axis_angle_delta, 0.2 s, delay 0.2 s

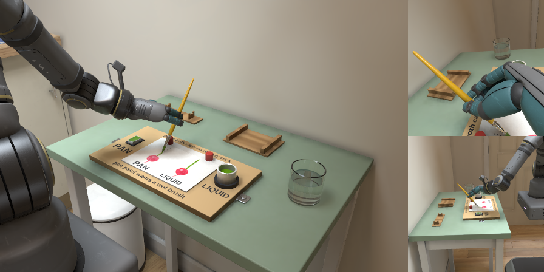R 490 106 889, 84 0 -54, 0 -100 0, 4, tips 13 34 105, 17 50 106, 4 51 105. Base. Camera -77 -404 1248, 71 53 -47, 60 -80 1

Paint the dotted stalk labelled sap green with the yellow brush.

position: 2.1 0.0 0.1; rotation: -0.13 -0.75 0.65 0.1; gripper: 0.0; thumb: 0.1 1.5 -0.6; index: 0.0 -0.9 -0.3; middle: 0.0 -0.6 -0.2
base: 0.0 0.0 0.0
